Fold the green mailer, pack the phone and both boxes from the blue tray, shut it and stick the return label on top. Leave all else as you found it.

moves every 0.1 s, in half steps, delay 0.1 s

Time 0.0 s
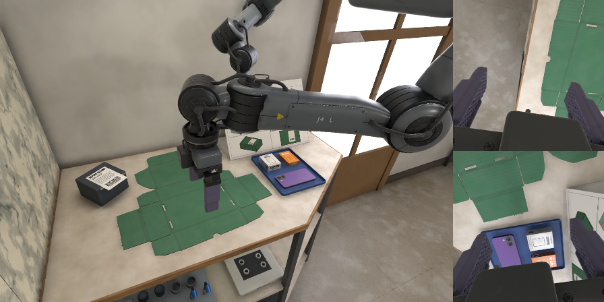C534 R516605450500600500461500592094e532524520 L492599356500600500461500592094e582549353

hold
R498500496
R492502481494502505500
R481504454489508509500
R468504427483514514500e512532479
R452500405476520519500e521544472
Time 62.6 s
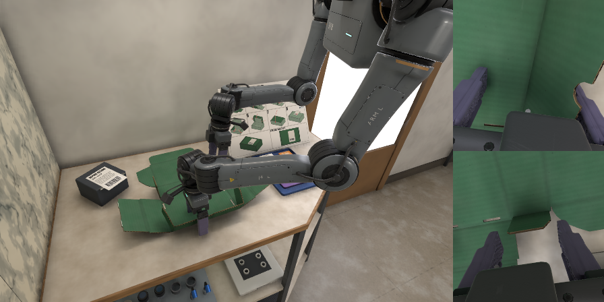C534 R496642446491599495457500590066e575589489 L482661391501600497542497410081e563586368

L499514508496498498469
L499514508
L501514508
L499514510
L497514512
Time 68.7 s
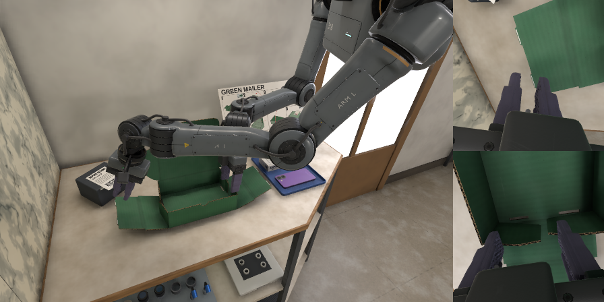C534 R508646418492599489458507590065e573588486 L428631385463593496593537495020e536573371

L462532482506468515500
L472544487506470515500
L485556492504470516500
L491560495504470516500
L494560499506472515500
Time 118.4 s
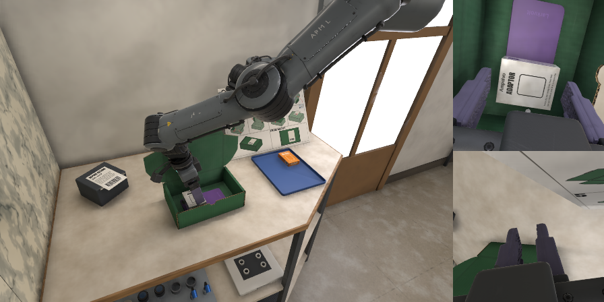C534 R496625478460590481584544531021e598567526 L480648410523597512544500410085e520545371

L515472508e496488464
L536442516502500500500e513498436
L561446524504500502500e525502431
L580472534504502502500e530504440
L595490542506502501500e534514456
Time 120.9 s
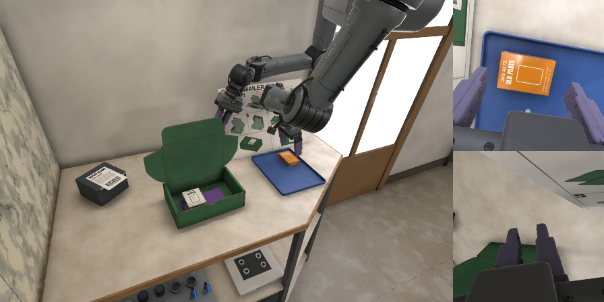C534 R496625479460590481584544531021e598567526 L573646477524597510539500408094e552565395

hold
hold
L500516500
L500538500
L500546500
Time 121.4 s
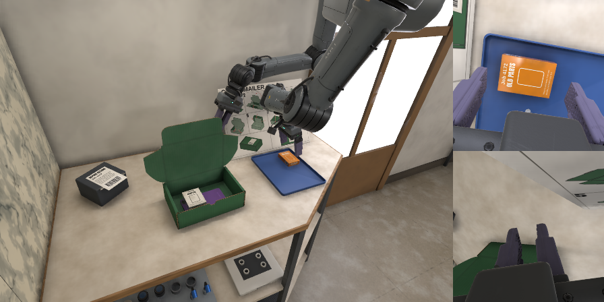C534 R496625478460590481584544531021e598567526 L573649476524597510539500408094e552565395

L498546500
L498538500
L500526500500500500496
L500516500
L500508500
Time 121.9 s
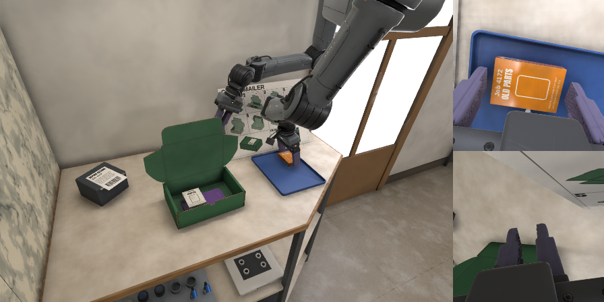C534 R496625478460590481584544531021e598567526 L573659477524597510539500408094e553564398

L500504500
hold
L500500500500500500496
L500500500
L500500500500500500496
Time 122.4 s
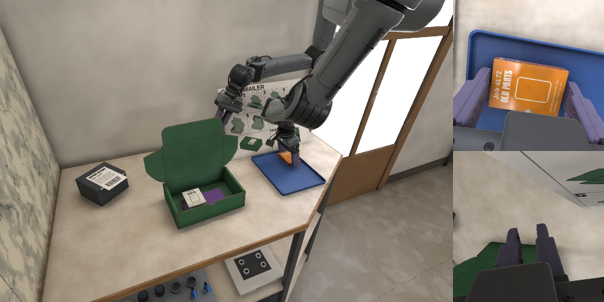C534 R496625478460590481584544531021e598567526 L573660477524597510539500408086e553564398

hold
L500500500500500500496
hold
L500500500500500500496
hold
L500500500500500500496
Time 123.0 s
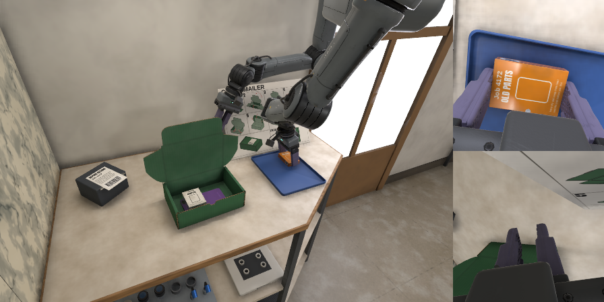C534 R496625478460590481584544531021e598567526 L573660477524597510539500408079e553564398

hold
L500480500
L500454500
L491434491
L481424476
L463440454498498500500
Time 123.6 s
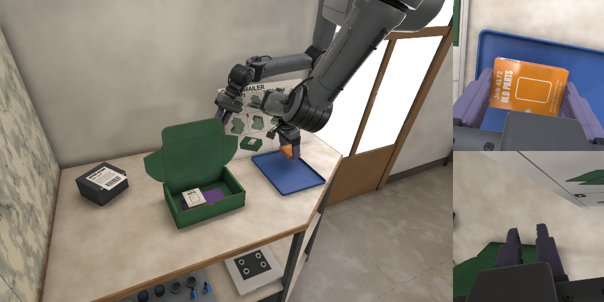C534 R496625479460590481584544531021e598567526 L571646474524597511539501408078e551565392

L447466435
L438482424
L435488420500498498500
L435490420
L435490422e456472430
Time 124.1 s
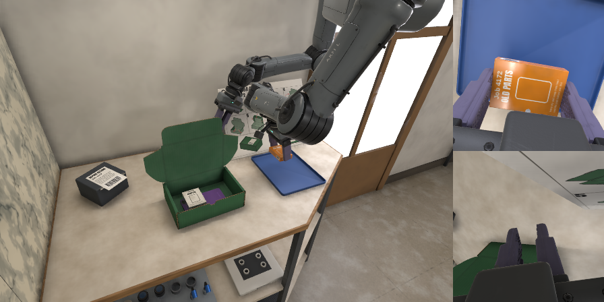C534 R496625478460590481584544531021e598567526 L555640454524597511541500409078e545562374

L436490424e441458434
L432490425500498500500e451456437
L428492431e468464445
L423496438500498500500
L414500447
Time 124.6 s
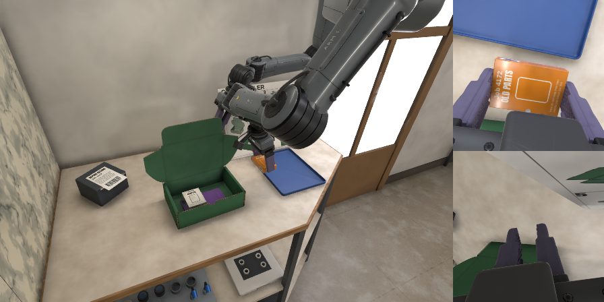C534 R496625478460590481584544531021e598567526 L535638435524597511542500409078e533552357

L409504455500498500500
L407504462
L407506462
L407506460498498500500
L407504462
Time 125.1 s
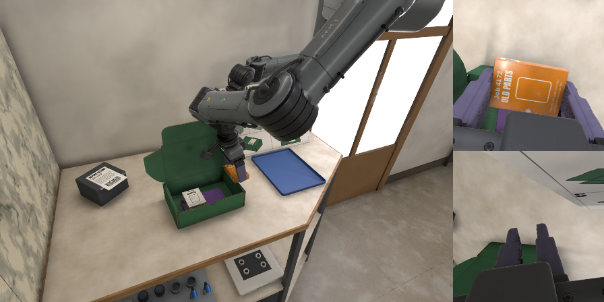C534 R496625478460590481584544531021e598567526 L509639423524596511543500410078e526545356

L414504465500498502500
L426504470
L453502479
hold
hold
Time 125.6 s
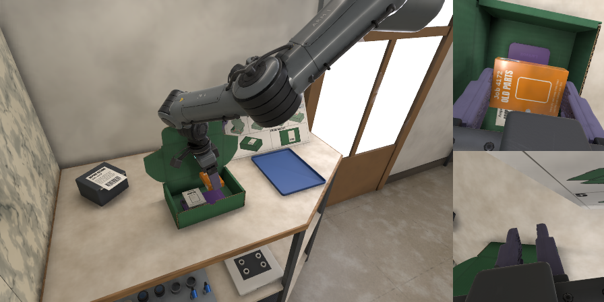C534 R496625478460590481584544531021e598567526 L493640416523597512544500410078e521541358

L502502500
hold
hold
L500514500
L502534502
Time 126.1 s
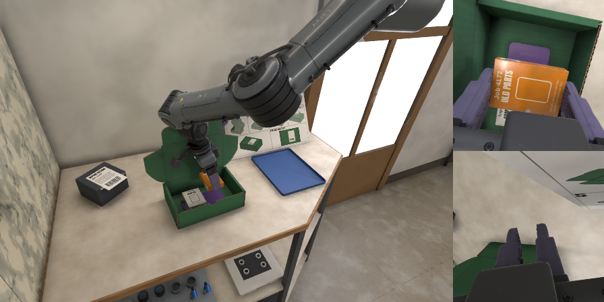C534 R496625478460590481584544531021e598567526 L493641416523597511544500410078e521542359

L502550502
L500558502
L500554500
L500542500
L498530498
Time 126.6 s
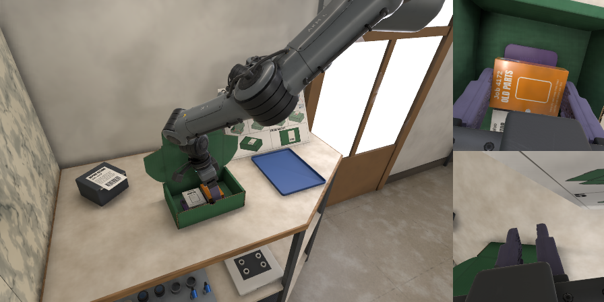C534 R496625479460590481584544531021e598567526 L494655416523597511544500410078e522546368

L498520498500500500512
L500512500
hold
hold
hold
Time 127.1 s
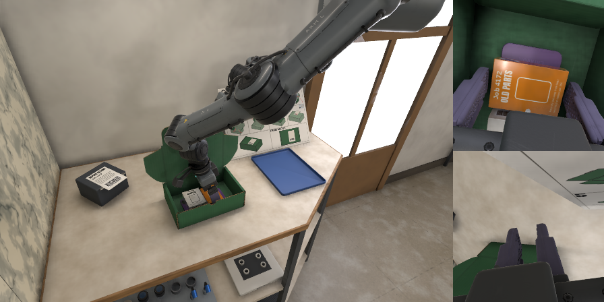C534 R496625479460590481584544531021e598567526 L494658416523597511544500410090e522546370

L500500502
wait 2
R510496495502496500500 L500464500
R519492488504494500500 L498428500500498500460
R522492484504492500500 L493412493498490502460
R525494485504492500500 L489412493499480506460
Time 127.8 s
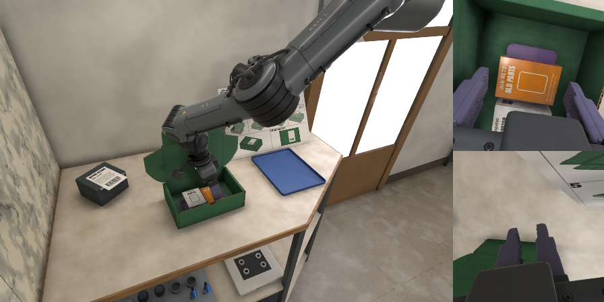C534 R499623476461590481583543536021e600567527 L493645416522597512547500412088e522543361

R525492487504492500500 L487426493499472508460
R525492485506492497500 L485444492497468508460
R523492486506494497500 L483456492497466508460
R523492486504492500500 L483462490497466508460
R527490485504490500500 L485466490497466508460
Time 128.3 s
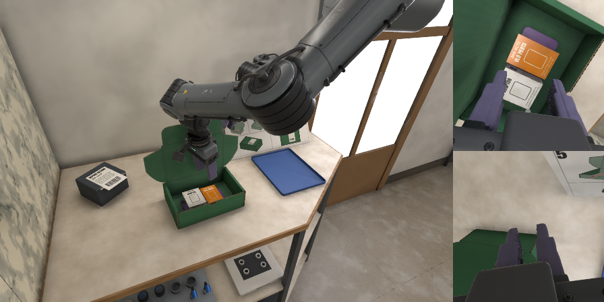C534 R506621472464591482580540543021e602566529 L489630414509599514571503429042e524540348

R528490483506492499500 L483466492497466508460
R526490483506492499500 L483466490497466510472
R525492485506492499539 L483466490497466510500
R526492483504492498500 L485466490497466508500
R527492485506490497500 L483466490497466508500e496484484
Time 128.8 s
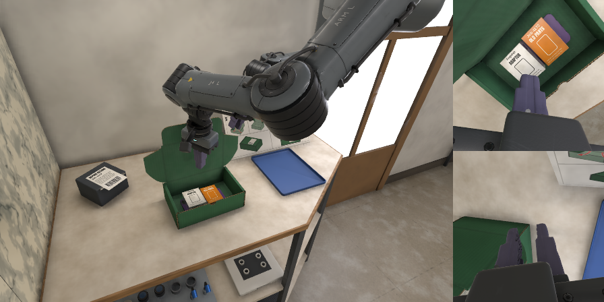C534 R514619468466593484577537552021e602565533 L484620411496599512589509456000e527539342

R526492483506490499500 L483466490497468510500e488474485
R524492483506492499500 L483464490497468510500e484472486
R525494485506492499500 L483464490497466508500e481472490
R526494483504490500500 L483462490497466508500e479470496
R522496484504490500500 L481458494497468510500e476468501
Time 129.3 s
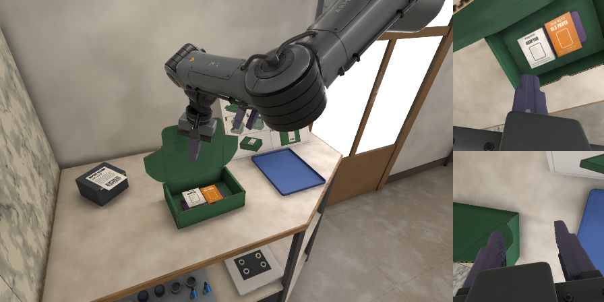C534 R521616464468594486572534561060e599563538 L479610408484598506598517487000e523531339

R522502484506492497500 L480452500497468510500e469464507
R516508484506492497500 L479438510497468508500e452450521
R513514487504492500500 L475424525497472506500e439434535
R509516489504494500500 L470424541496478504500e431418550
R509516489504494500500 L470434556498484504500e432410564
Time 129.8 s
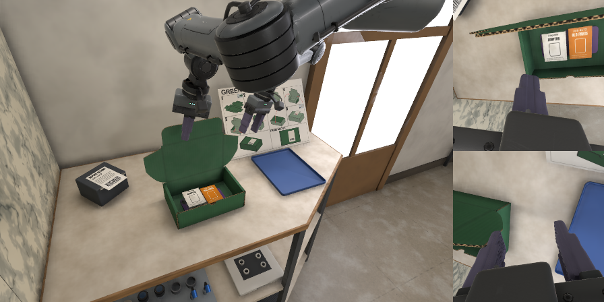C534 R525619460469595489568530567060e592563541 L473592413475597498596525513000e509515346

R511518487504492498500 L470466562498488502500e445428570
R511516489504492498500 L472498559498490502500e462458573
R509510493 L482508538e479480549
L493502513500498500500
R500500498
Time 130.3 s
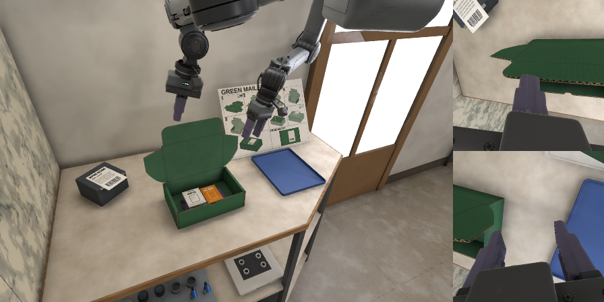C534 R527622457471595490565528571060e589563541 L467589425474596494594527520000e500504360

hold
L500504500
L500514502e498496504
L500524504e495488509
L498522504e495488509
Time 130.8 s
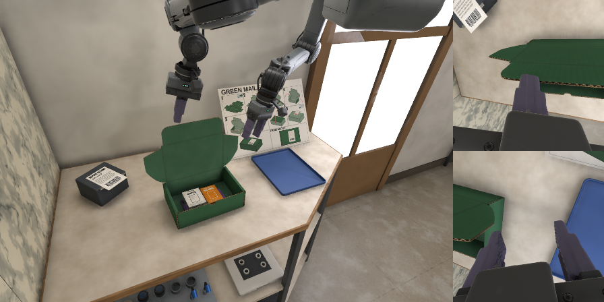C534 R527622457471595489565528571060e589563540 L467592425474596494594527520000e499503361

L502518498e498494500
L506512485e500488486
L515512468e505490473
L522514457e510496463
L521518455
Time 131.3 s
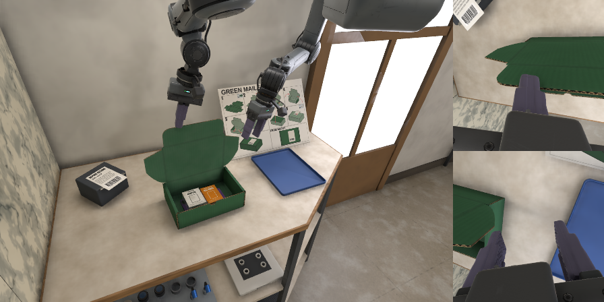C534 R527622457471595489565528571060e589563540 L470594420474596495594527520000e500500357

L520526460
L516534466
L515540470
L511544475
L510536481
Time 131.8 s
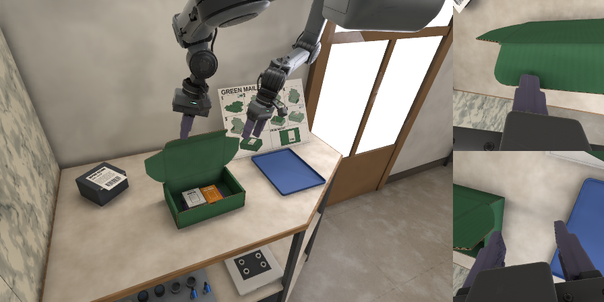C534 R527622457471595489565528571060e589563540 L474600411474596494594527519000e503502349

L506528485
L505530487
L505534487
L499536492e511528493
L493538495e510530499
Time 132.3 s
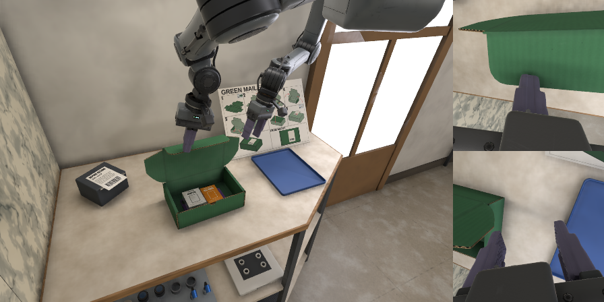C534 R527622457471595489565528571060e589563540 L475608408474596494594527519000e506507347

L494536503e503520506
L495534507
L491532513
L490526517
L492518515
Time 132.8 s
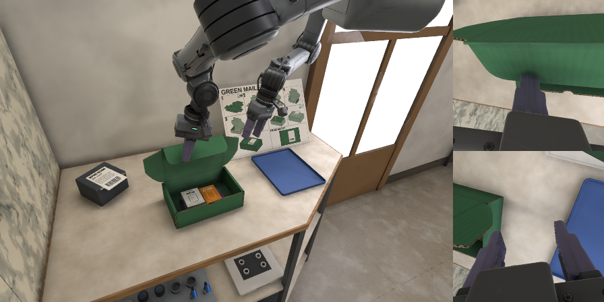C534 R527622457471595489565528571060e589563540 L473616411474596495594527519000e505512351

L496510504
R498500498 L505500471500502498500
L508492441500504496540
R498500496 L482492429501504494540
R498500498 L451496439501504494540
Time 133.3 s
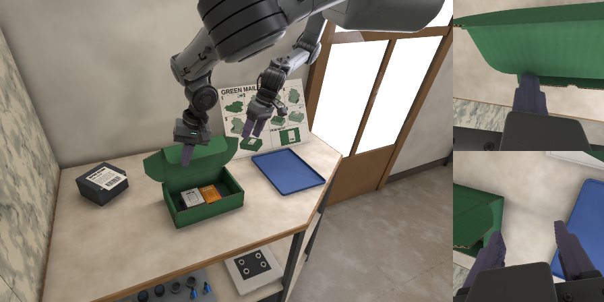C534 R527622457471595489565528571060e589563540 L472616401477597496596524517000e508510343

R494500501 L427498454501504494540e498484496
L418502467501504494540e488486515
R496500498 L414504471500502496540e483494530
L413504477500502496535e480500540
R498500498 L418504503501504494500e475508563
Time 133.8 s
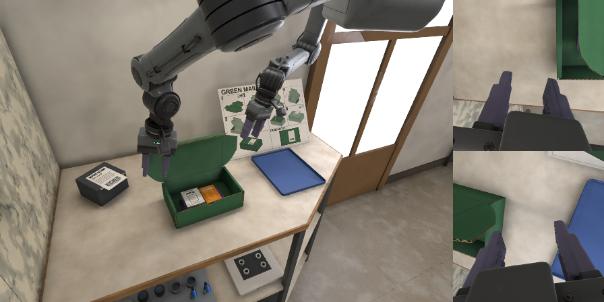C534 R526622457471595489565528571060e589563539 L450616391482598497597519515053e505508348

R496500498 L423506530501504494500e469512590
L434508555499504494500
R498500500 L443508568500504496500
R498500498 L456506563500502496500
L463506550500502496500
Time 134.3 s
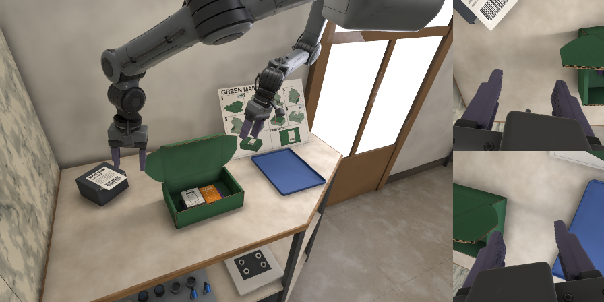C534 R525622456471595489565528571060e589564538 L433618405488599498599512511060e499513379

R498500498 L473502533
hold
hold
hold
hold
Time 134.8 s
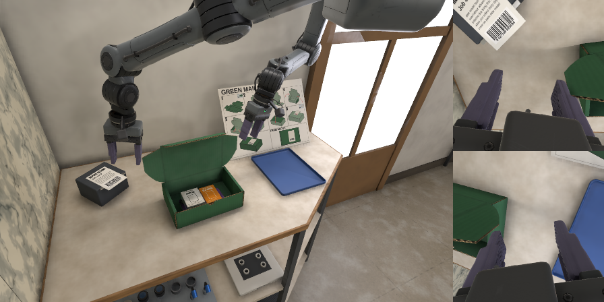C534 R525622456471595489565528571060e589564538 L429618409488599498599512510060e501515392

hold
R488500497 L502500504
R477500494500502500500 L507500509
R481500492 L509500509
R489500493 L510500503
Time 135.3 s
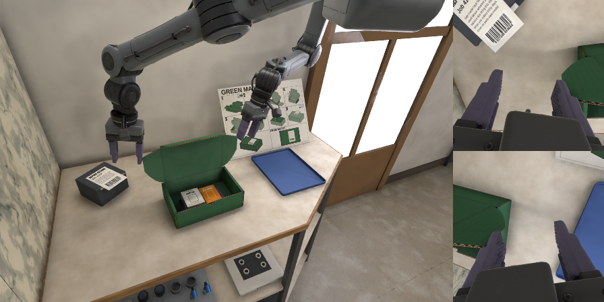C534 R521622455471595490565528570060e589565535 L431618411488599498599512510059e500515390

R497502488500498502500 L512500495500502500500
R502502482502494502500 L515502486500506498500
R503504475504490502500 L520504482502510496500
R503506470504486502500 L524506479502516496500
R499506468506480501500 L528510481501522494500e498488462
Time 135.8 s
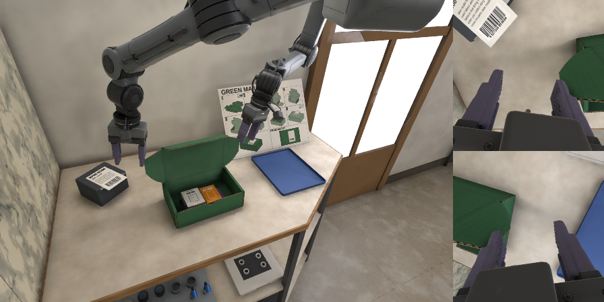C534 R522622450471595490559527576059e583565533 L434619407488599499599512503059e499513379

R495506468506476503500 L533510484501526492500
R489504473508472503500 L534508494499532492500
R482502482510468503500 L531506505501536492500
R479500490510466503500 L526504513503536492500
R477500496511466505500 L518500516503536492500
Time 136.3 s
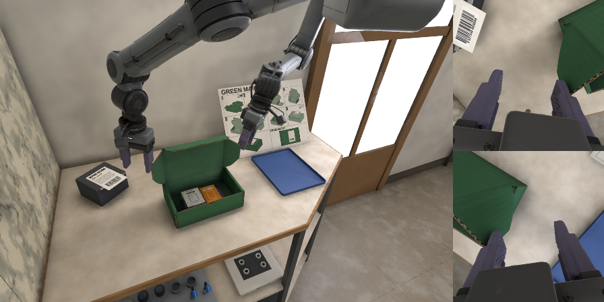C534 R519623444471595489534521592059e578566528 L441620405495600502596506473059e499510374

R478498500511466505500 L514500521503538492500
R476496503511466505500e479500490 L514498521503536494500
R476496501510466503500e477500488 L516500518501536494500
R476496499510466503500e480498486 L518500518502536496500
R475496497511466505500e481498488 L518500518502536498500
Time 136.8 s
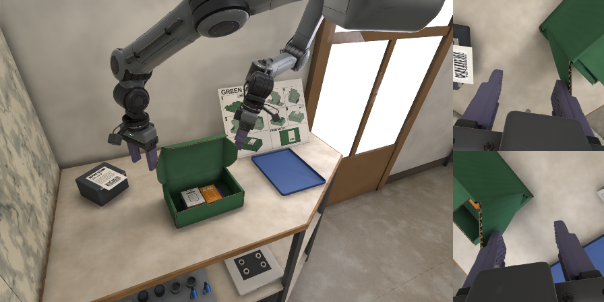C534 R513622444471595489502512599059e573566525 L444620410500600504581502441059e498508377

R477496494511466505500e477498488 L520500516502536500500
R477496496511466505500 L520500516502536500500
R477496494511466505500 L518500514502536500500
R477496494511466505500 L520500514500536502500
R477496494510466503493 L520500514500536502493
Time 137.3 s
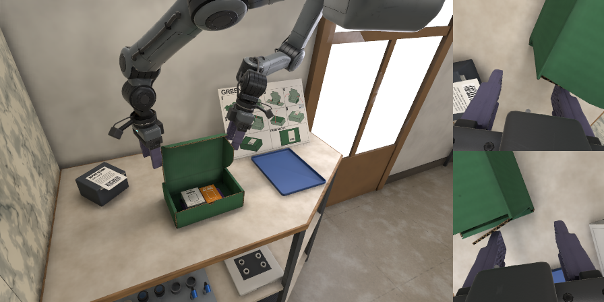C534 R508621442471595489469501595060e567565522 L449620414501600504556503417060e497505376

R479496492510466503500 L519500512502536500500
R483496490511468505486 L519500508502534500486e501498490
R487496491509470505500 L517500504502530502500
R489498493508474503500 L512502503500526502500
R491498493508476503500 L510502501500524500500
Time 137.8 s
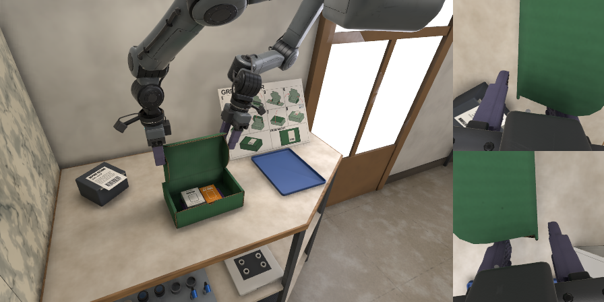C534 R504620440471595490442491581046e560563520 L453619416501600505527504404046e497503374

R497500490506480503500 L510500497502522500500
R504506483504488502500 L511504487504512502500
R507514475502496502500 L512508479504504502500
R509518473502500502500 L514514476506500501497
R510520479504500502500 L512520479508498503500
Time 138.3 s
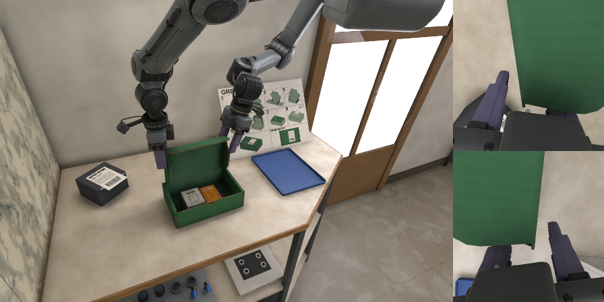C534 R505623436470595491435487575046e555562517 L456621412500600508516508402046e498503368

R510522479504500502500 L512524479508498503500
R510524479502500504500 L512526479508498503500
R510524481504500504500 L512526479510500503500
R510524481 L514528478511500505500
R512524479504500502497 L514530476509498505500
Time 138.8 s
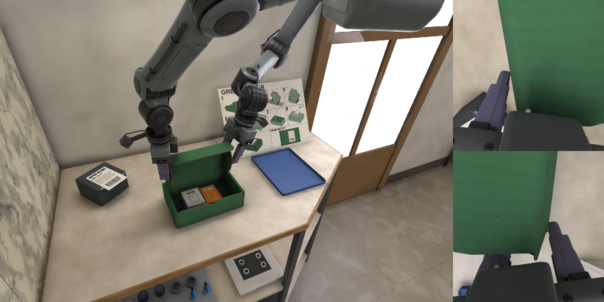C534 R507629430468595495435482574046e551560514 L459627407496599517516517403043e501506358

R512524479504500504500 L514530478508500503500e520528464
R510524481504500502500 L512526481508500503500
R508522485504500500500 L510524481508498503500
R509516487502500500500 L509520487506498503500
R507514491500500500500 L505510489502500502531
